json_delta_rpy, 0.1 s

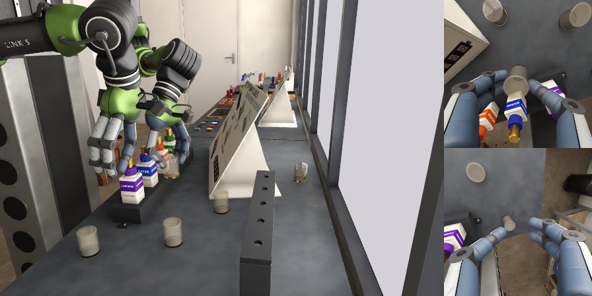R 200 -199 182, -12 -30 -95, 1 -95 30, 33, tips 0 -26 145, 12 25 147, -12 25 146. L 234 -15 126, 4 3 -100, -49 -87 -5, 26, tips 0 22 144, 12 -22 146, -12 -22 146. Base. Camera 484 -653 377, -18 93 -32, 98 18 -2

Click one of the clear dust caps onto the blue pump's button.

{"left": {"position": {"x": -14.5, "y": 6.7, "z": 17.1}, "rotation": {"roll": 0.3, "pitch": 0.1, "yaw": -0.3}, "grip": 0.09}}
